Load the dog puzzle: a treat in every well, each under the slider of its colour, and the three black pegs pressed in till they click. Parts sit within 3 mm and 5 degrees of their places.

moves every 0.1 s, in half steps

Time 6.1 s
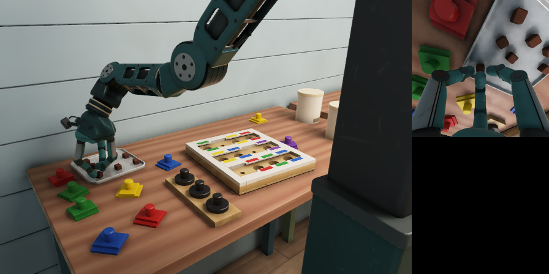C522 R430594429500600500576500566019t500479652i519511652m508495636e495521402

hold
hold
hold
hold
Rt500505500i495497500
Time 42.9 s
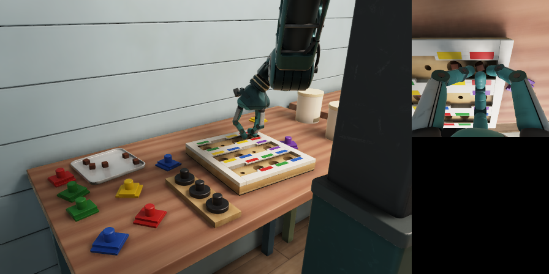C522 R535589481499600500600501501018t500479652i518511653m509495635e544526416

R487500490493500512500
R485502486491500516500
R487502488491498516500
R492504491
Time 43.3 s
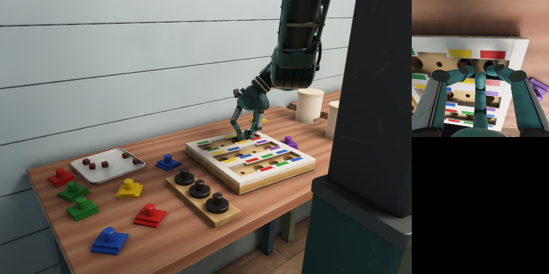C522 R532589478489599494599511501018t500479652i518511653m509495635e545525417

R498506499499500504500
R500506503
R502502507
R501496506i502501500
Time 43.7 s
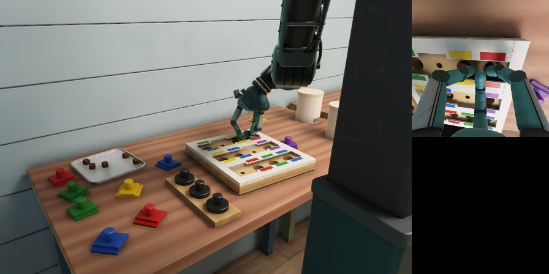C522 R532590479488599494599512501018t500479652i518510652m509495635e546524418

R502492504500500497500i504502501
R506488505503500492500i502501500
R511486508507500488500i500500501
R513486510509500484500i499499500
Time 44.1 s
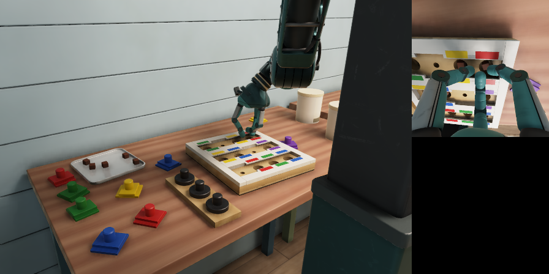C522 R534587480494600497600506501020t500479652i520511653m509495635e545525418

R513488510509500484500
R508494506
R503500502502500497500
hold
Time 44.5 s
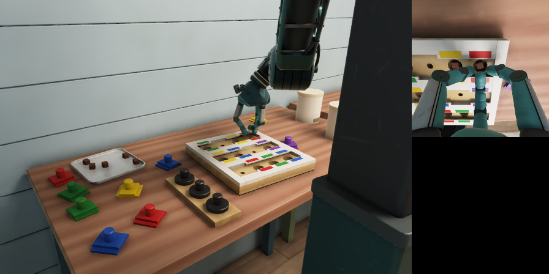C522 R536587482500600501600500501019t500479652i519511653m509495635e544526416

hold
R485486494
R465476487
R435480474
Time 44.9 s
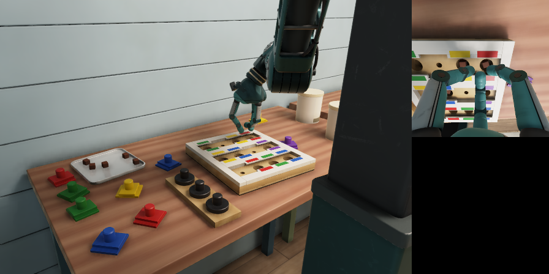C522 R531583480500600501600500501019t500479652i519511653m509495635e543527414

R410492463500498500500
R400502461
R398506459499498502500
R398508459499498502500
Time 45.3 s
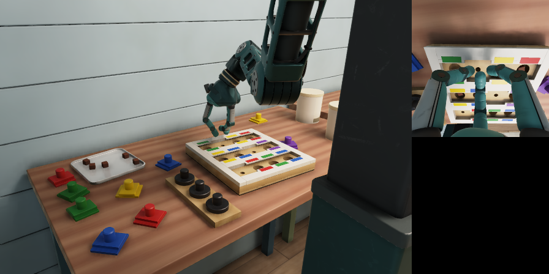C522 R509584471500600501600500503019t500479652i519511653m509495635e535531406

R397508461500496500500
R397508461
R399506462
R398508459499498502500
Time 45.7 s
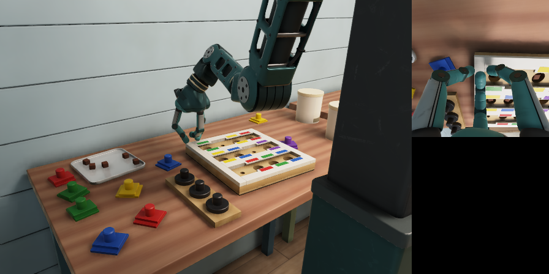C522 R487585462501600501600499504019t500479652i519511653m509495635e528533401

R398508459
R400508461500498503500
R400508461500498503500
R400508461500498500500
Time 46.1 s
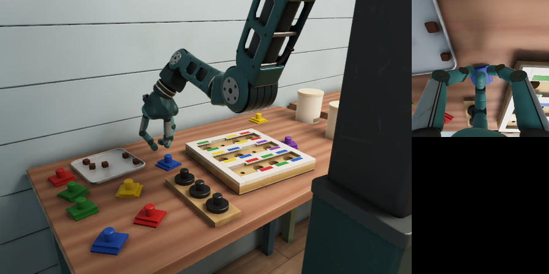C522 R465587453500600500600500506019t500479652i519511653m509495635e520532399

R403510463500498500500
R423514470
R447514481500498503500
R476508489
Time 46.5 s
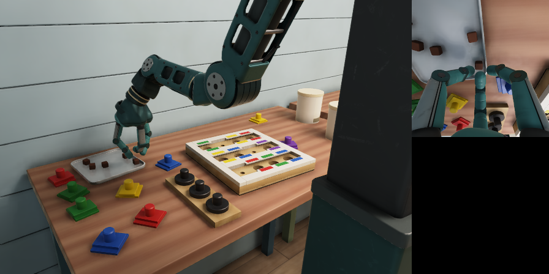C522 R450590447500600500600500507019t500479652i519511653m509495635e512530400

R494502498
hold
hold
R508500503505500494500
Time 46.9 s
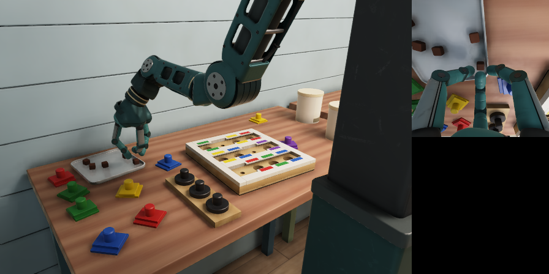C522 R450590447500600501600500507019t500479652i519511653m509495635e512530400

R514500508508500486500
R516500509509500484500
R516502509511500486500
R511504506
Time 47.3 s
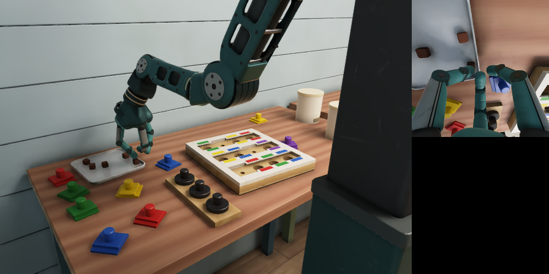C522 R453590449511599508599489507019t500479652i519511653m509495635e511529399

R503506500502500497500
R494506495
R487502490t500499501
R485502486
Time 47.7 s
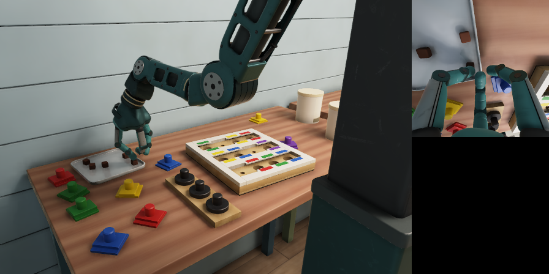C522 R452591448511599508599488507018t500480652i519511653m509495635e510529398

R484502485t500497501
R484502485
R485502486t500496501
R490498493
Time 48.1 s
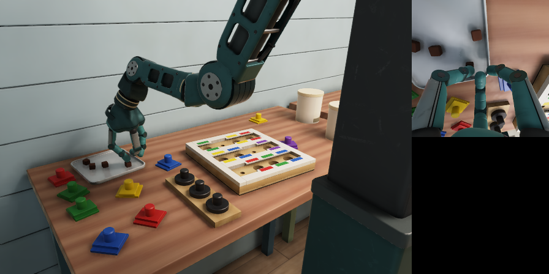C522 R448591445511599508599488507019t500478652i519511653m509495635e508529397

R497496498497500500500
R494496495495500506500t500499500
R488498493493500512500t500501500
R486498492491500516500t500502500
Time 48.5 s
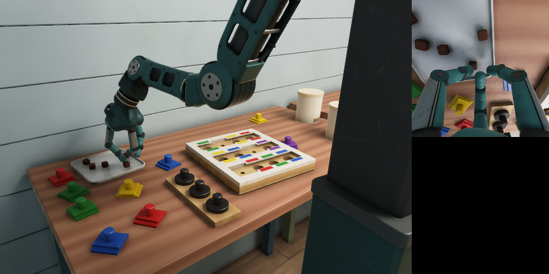C522 R446590444505600504600494507020t500477653i519511653m509495635e509529398

R486498492489500514500
R492500494493500510500
hold
hold
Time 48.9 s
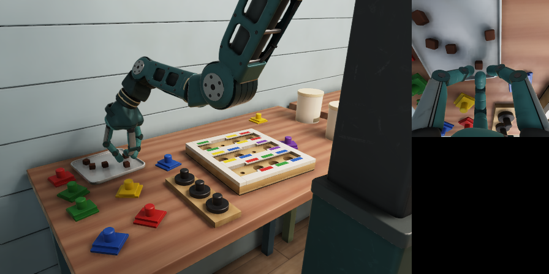C522 R445590443500600500600500507019t500478653i519511653m509495635e510530398

hold
R497510500500502500500
R493520500
R493520500
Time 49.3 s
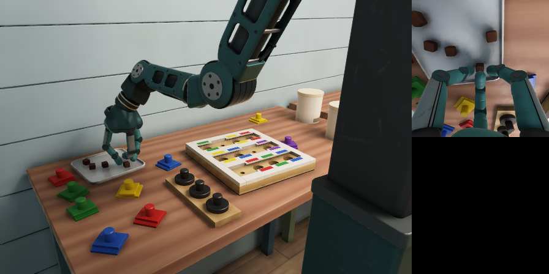C522 R444593443500600500600500506019t500478653i519511653m509495635e509529398

R497516500
R500510500
hold
hold
Rt500506500i495497500
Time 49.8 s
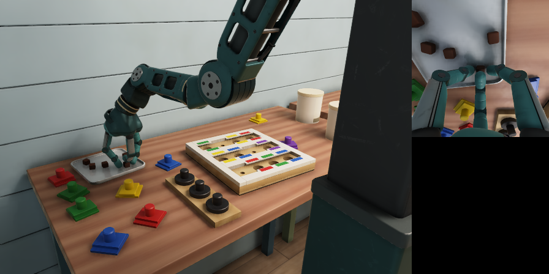C522 R444595443500600500600500507019t500478653i519511653m509495635e509529399

hold
hold
Ri497498499
Rt500502499i496498499
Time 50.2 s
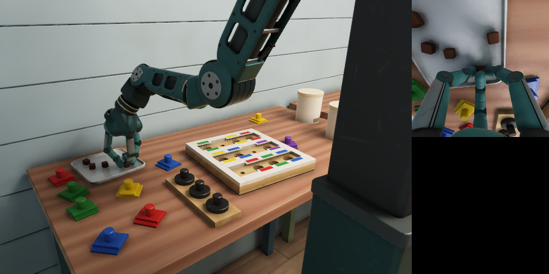C522 R444595443500600500600500507013t500483653i516509653m509495635e509529399

Rt500503498i494497498
Rt500504497i493496497
Rt500505497i493496497
Rt500506497
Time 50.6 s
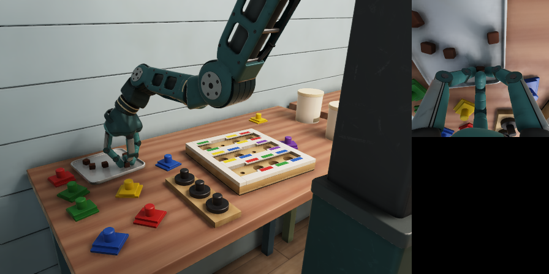C522 R444595443500600500600500507012t500484652i514508653m509495635e509529398

Rt500507497i493496496
hold
hold
R506478499
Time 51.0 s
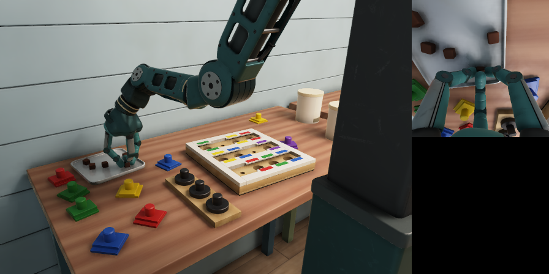C522 R444595443500600500600500507011t500484652i514508652m509495635e509529398

R516458499500502500500
R548454493
R582462486500504500500
R605478483
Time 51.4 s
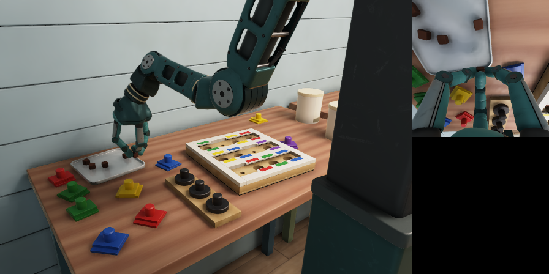C522 R453586442499600501600501505011t500484652i514508652m509495635e516533394

R610490482498504499500
R609498484500504497500
R609500484500504497500
R608502483498504499500
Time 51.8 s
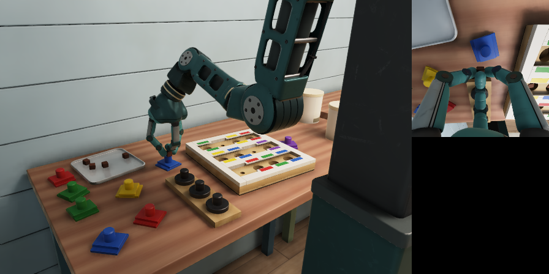C522 R477584438499600501600501502011t500484652i514508652m509495635e530538383

R610502482498506499500
R610500482
R611500485501504498500
R608500485501506498500
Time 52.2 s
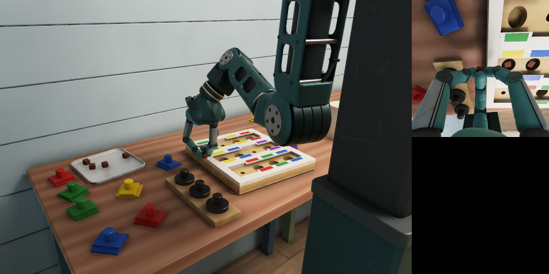C522 R501584435499600501600501498011t500484652i514508652m509495635e537539372

R609500484
R609500484500504497500
R608502485
R594506488498502499500
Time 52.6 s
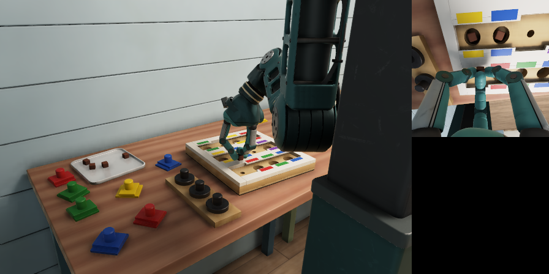C522 R525584431499600501600501495011t500484652i514508652m509495635e537539365

R573508489498502499500
R541512495
R514516501
R502516501
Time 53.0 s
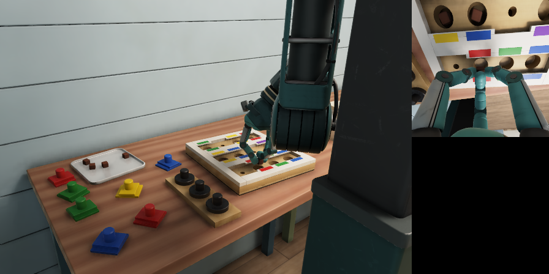C522 R535587430499600500600501494011t500484652i514508652m509495635e536539365

R500516500
R500514500
R500510500
hold
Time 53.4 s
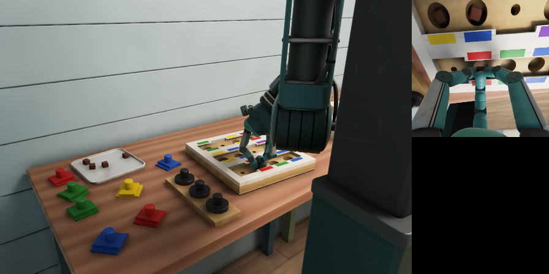C522 R535589430500600500600500494011t500484652i514508652m509495635e536539365

R500502500
hold
hold
Rt500495500i504502500
Rt500491500i507504500
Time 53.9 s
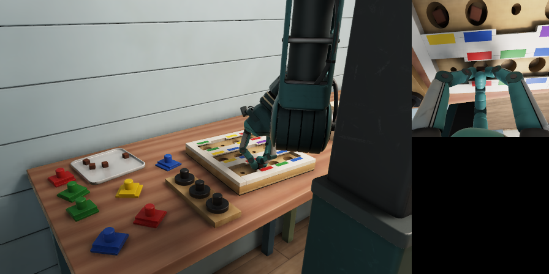C522 R535590430500600500600500494012t500484652i515508652m509495635e536539365

Rt500489500i509505500
Rt500495500i505503500
Rt500501500i500500501
Rt500504501i497499500
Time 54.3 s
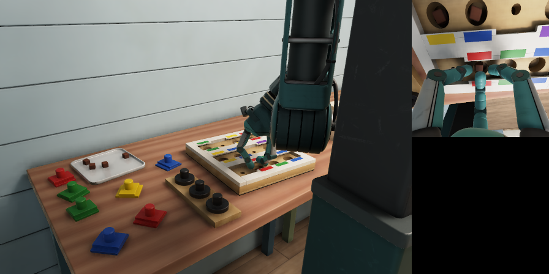C522 R535590430500600500600500494023t500475652i521512653m509495635e536539365

hold
Ri497499499
Ri499499500
hold
hold
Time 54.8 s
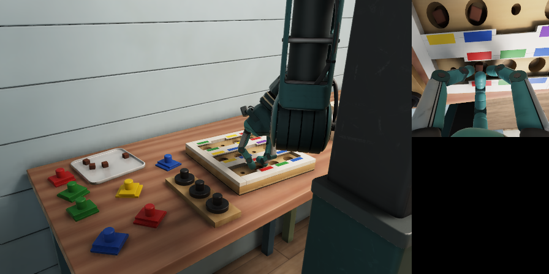C522 R535590430500600500600500494019t500478653i518511653m509495635e536539365

R505498504503500492500
R511498506506500485500
R514498505508500483500
R515498504509500484500
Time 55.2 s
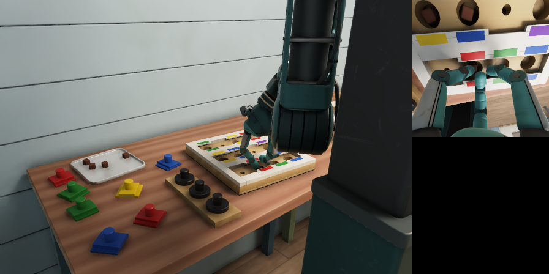C522 R537589431510599505599491494019t500478653i518511653m509495635e536539363

R510502503506500489500
R504506501
R500506503
R501502506
